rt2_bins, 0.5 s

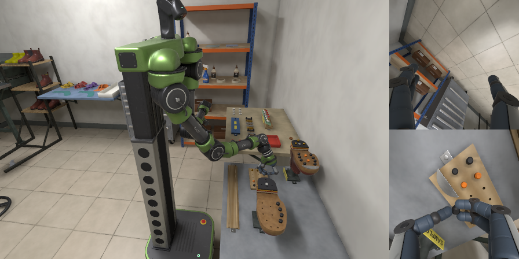R 556 90 827, 0 0 -100, -87 49 0, 5, tips 0 -11 129, 12 10 131, -12 11 130. L 83 565 884, -2 48 -88, -70 -63 -33, 126, tips 0 75 145, 12 -74 147, -12 -74 147. Base. Camera 306 -954 1703, -16 86 -48, 99 16 -3

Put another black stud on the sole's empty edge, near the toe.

0 134 64 199 127 128 118 252 128 128 128 128 128 128 128 128 128 128 128 128 128 128 128 0 128 128 128 128 128 128 128 128 128 128 128 128
